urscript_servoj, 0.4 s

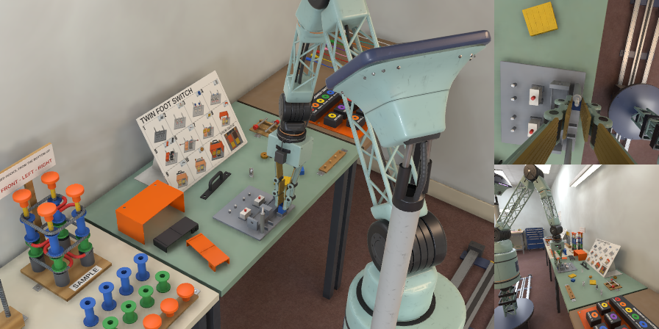R joints 32 38 128 16 18 43, 537 -280 66, 0 10 -99, -100 1 0, 17. Torso joints 154. Base. Camera -325 1177 1443, 46 -66 -59, -82 -57 1
servoj([0.5552, 0.6631, 2.2260, 0.2871, 0.3178, 0.7505])
rq_move(230)
set_torso([0.154])
set_base([0.000, 0.000, 0.0000])

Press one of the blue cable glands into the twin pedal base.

servoj([0.4972, 0.6631, 2.2689, 0.0049, 0.2086, 1.0809])
rq_move(255)
